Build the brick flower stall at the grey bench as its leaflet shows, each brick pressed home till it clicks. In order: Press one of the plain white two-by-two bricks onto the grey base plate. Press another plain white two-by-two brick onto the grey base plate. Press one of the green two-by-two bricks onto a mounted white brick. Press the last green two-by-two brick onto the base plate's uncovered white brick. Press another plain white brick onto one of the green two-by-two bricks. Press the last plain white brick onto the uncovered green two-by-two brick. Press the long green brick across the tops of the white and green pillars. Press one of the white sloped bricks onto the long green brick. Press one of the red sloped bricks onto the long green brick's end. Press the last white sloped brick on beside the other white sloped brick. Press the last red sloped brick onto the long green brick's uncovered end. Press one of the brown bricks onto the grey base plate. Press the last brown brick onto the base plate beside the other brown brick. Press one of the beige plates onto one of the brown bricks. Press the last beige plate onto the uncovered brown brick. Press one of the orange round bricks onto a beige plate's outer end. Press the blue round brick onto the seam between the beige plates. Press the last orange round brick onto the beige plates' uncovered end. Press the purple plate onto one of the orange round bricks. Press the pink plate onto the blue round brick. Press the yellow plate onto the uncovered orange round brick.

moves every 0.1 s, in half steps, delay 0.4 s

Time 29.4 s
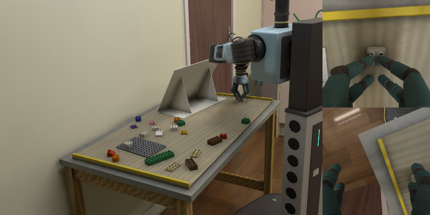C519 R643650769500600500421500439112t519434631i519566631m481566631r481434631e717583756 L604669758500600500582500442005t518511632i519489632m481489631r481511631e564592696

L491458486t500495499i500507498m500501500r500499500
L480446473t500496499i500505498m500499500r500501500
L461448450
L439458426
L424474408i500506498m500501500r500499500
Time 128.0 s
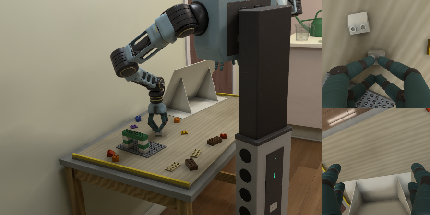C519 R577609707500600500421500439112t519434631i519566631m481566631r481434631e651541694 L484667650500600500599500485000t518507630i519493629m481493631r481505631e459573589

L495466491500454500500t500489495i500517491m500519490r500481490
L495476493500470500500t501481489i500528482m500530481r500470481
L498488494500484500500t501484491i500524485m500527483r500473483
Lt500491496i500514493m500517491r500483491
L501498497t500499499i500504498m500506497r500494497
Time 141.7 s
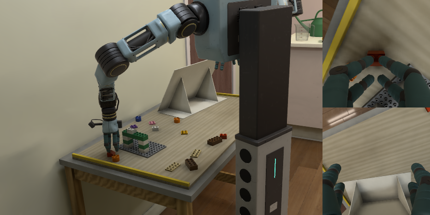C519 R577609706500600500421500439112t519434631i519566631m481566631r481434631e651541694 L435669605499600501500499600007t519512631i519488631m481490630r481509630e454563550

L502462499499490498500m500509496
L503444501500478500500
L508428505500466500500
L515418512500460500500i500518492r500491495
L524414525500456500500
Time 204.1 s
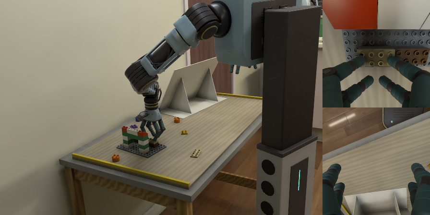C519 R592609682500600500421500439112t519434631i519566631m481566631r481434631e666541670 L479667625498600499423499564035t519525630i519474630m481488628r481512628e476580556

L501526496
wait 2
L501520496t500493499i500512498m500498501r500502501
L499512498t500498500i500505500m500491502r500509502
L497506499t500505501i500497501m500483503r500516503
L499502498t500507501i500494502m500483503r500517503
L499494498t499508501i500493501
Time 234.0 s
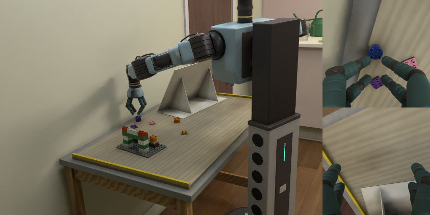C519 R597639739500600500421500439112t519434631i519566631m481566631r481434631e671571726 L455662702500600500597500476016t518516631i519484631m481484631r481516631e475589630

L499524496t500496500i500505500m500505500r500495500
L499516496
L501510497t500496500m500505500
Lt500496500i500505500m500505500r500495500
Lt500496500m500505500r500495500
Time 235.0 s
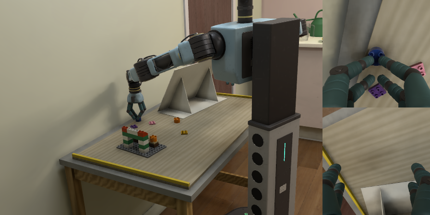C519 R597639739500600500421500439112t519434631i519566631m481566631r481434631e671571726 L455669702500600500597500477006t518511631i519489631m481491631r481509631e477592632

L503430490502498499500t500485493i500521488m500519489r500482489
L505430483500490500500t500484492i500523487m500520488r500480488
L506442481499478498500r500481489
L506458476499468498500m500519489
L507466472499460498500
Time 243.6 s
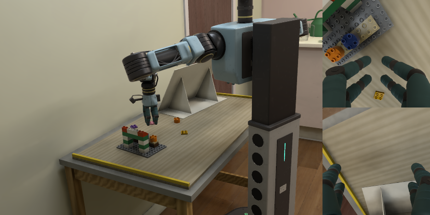C519 R598638739500600500421500439112t519434631i519566631m481566631r481434631e672571725 L477655643500600500480500598016t518516631i519484631m481484631r481516631e473574570

L518498544500546500500
L518500543500546500500
L518500543500546500500
L518500544503546501500
L518498544503546501500
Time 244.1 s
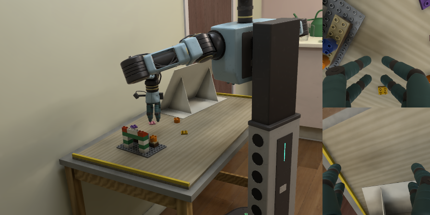C519 R598638739500600500421500439112t519434631i519566631m481566631r481434631e672571725 L481654653500600500515500599016t518516631i519484631m481484631r481516631e470579579

L518498544500546500500
L518498543500548500500
L518500543500548500500
L517500541502546499500
L515500537502546499500
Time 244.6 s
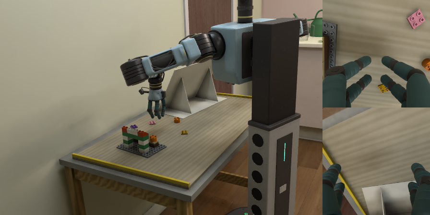C519 R598638739500600500421500439112t519434631i519566631m481566631r481434631e672571725 L485655662500600500547500588016t518516631i519484631m481484631r481516631e468583588

L514500533502546499500
L512498532500546500500
L510498528500546500500
L511498526501546502500
L510500522503546501500
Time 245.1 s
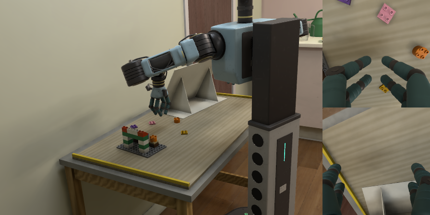C519 R598638739500600500421500439112t519434631i519566631m481566631r481434631e672571725 L488655671500600500575500566016t518516631i519484631m481484631r481516631e468586598

L509500518502546499500
L507500514500546500500
L507498512500546500500
L503498509500542500500
L503498508500536500500
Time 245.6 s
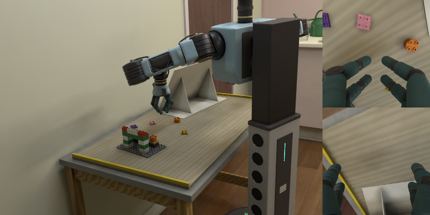C519 R598638739500600500421500439112t519434631i519566631m481566631r481434631e672571725 L490655677500600500593500537016t518516631i519484631m481484631r481516631e468588605

L501500504500524500500
hold
hold
hold
L501498497
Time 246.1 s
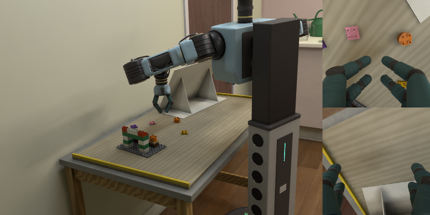C519 R598638739500600500421500439112t519434631i519566631m481566631r481434631e672571725 L491654680500600500600500507016t518516631i519484631m481484631r481516631e468587608

hold
B496502500
B485507500
B472513500
B464517500
B467516500
B479510499
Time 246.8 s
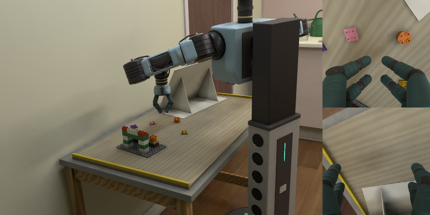C519 R598638739500600500421500439112t519434631i519566631m481566631r481434631e672571725 L491655680500600499600500504016t518516631i519484631m481484631r481516631e469587608

hold
hold
hold
hold
hold
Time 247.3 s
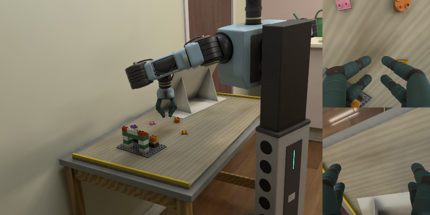C519 R602637719500600501420501439112t519434631i519566631m481566631r481434631e676571708 L495654661500600501600500504016t518516631i519484631m481484631r481516631e472587591

hold
hold
hold
hold
hold
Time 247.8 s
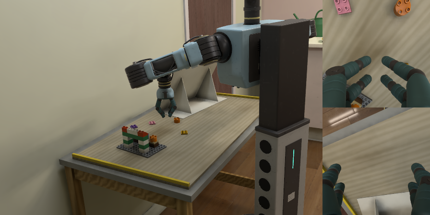C519 R602638722500600500420500439112t519434631i519566631m481566631r481434631e676571708 L495654664500600500600500504016t518516631i519484631m481484631r481516631e472587592

hold
L501492497500510500500
L501482497500522500500
L500468500500534500500
L501454497500542500500
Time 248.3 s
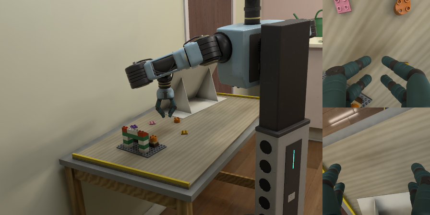C519 R602638722500600500420500439112t519434631i519566631m481566631r481434631e676571708 L495655664500600500600500504016t518516631i519484631m481484631r481516631e472587592

L502440499500546500500
L503430501500546500500
L503434509500546500500
L507446519500546500500
L512470532500546500500
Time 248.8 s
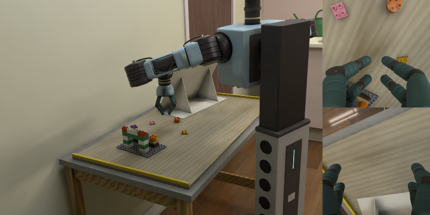C519 R602638722500600500420500439112t519434631i519566631m481566631r481434631e676571708 L495650664500600500599500487016t518516631i519484631m481484631r481516631e471585591

L516494545500546500500
L520520555500546500500
L522542562500546500500
L524558566500546500500
L524568568502546499500
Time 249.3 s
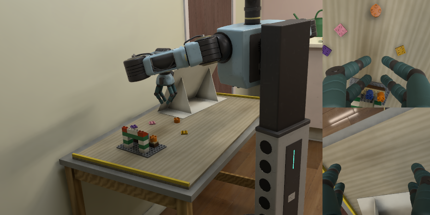C519 R602638722500600500420500439112t519434631i519566631m481566631r481434631e676571708 L496638667500600500589500454016t518516631i519484631m481484631r481516631e471581595

L523570564502546499500
L519570559503546501500
L516564545503548501500
L512556532503546501500
L507542519502542499500
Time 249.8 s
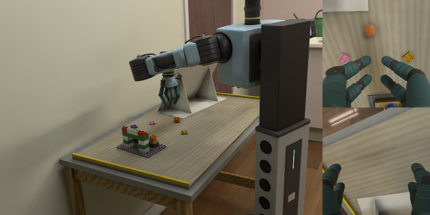C519 R602638722500600500420500439112t519434631i519566631m481566631r481434631e676571708 L501647680500600499568499427016t518516631i519484631m481484631r481516631e475585609

L503530508502536499500
L500518500502524499500
hold
hold
hold
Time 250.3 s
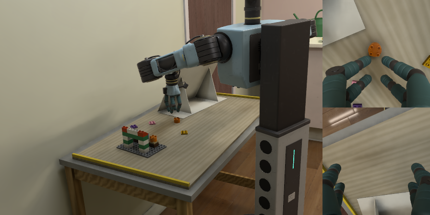C519 R602638722500600500420500439112t519434631i519566631m481566631r481434631e676571708 L504660690500600499539499408016t518516631i519484631m481484631r481516631e482589618

hold
L499508498
L497518499501498502500
L498526501
L498528501
L497526499
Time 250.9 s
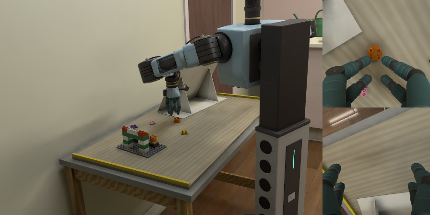C519 R602638722500600500420500439112t519434631i519566631m481566631r481434631e676571708 L504662690500600500529500404016t518516631i519484631m481484631r481516631e482590619

L499524498t500494500i500505500m500505500r500496500
L499518498
L501512497t500494500i500505500m500506500r500496500
Lt500494500i500505500m500506500r500495500
Lt500494500i500505500m500506500
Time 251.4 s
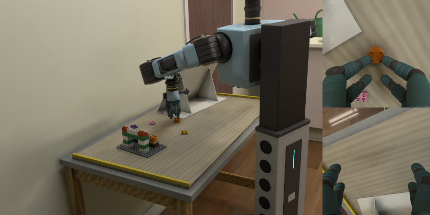C519 R602638722500600500420500439112t519434631i519566631m481566631r481434631e676571708 L504667691500600500530500405016t518516631i519484631m481484631r481516631e484592619

L499502498t500494499i500506499m500506499r500495500
L499500498t500498499i500502499m500504500r500495500
L499492498t500496499i500504499m500501500r500497500
L499476498t500491496i500511495m500508496r500493496
L499450498t500486494i500519491m500516491r500486492
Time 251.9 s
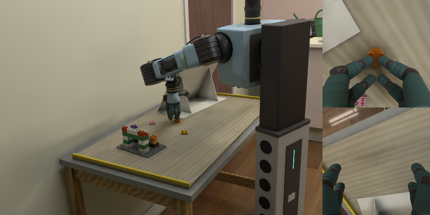C519 R602638722500600500420500439112t519434631i519566631m481566631r481434631e676571708 L504669691500600500530500405005t518510632i519488632m481492631r481510631e484593620

L501426497t500487494m500515492
L500404494t500491496i500514494m500509496r500492496
L498394490500498500500t500490495i500516493m500511494r500491495
L496410484499488498500t500488494i500518492m500513493r500488494
L496438482499478498500t500487494i500520491m500515492r500486493
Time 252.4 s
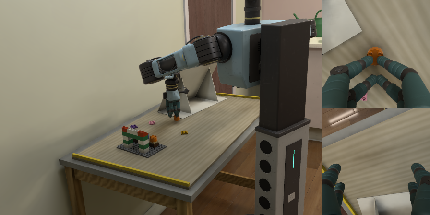C519 R602638722500600500420500439112t519434631i519566631m481566631r481434631e676571708 L503664691500600500530500405004t518508632i519487632m481495631r481506630e483592619

L495462481499466498500t500486493i500522489m500516491r500484492
L494474479500458500500t500484493i500524488m500518490r500482491
L495482474500454500500t500488495i500518492m500512494r500488495
L494484472498452501500t500491496i500514494m500508496r500493496
L495488470498452501500
